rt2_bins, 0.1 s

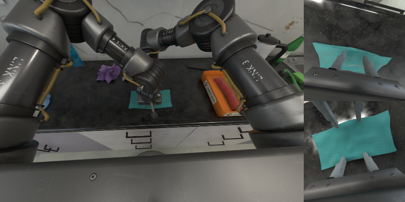R 535 -20 36, -30 2 -95, 7 100 0, 53. L 425 -10 34, 29 -2 -96, 3 100 -1, 53. Base. Head -3 56. Camera 122 -4 520, 56 -3 -83, -5 -100 0

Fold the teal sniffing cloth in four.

0 128 129 128 128 128 128 131 128 128 128 128 128 128 133 128 128 128 128 128
